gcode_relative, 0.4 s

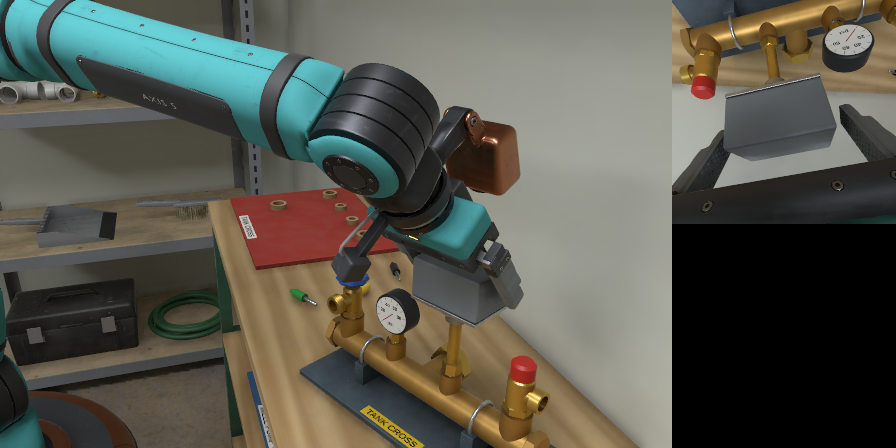R 771 -302 209, 50 37 -78, -59 81 0, 110. Camera 581 -829 494, 10 92 -39, 99 -11 0

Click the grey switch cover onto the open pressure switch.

G91 G1 X-15.7 Y-11.9 Z30.3
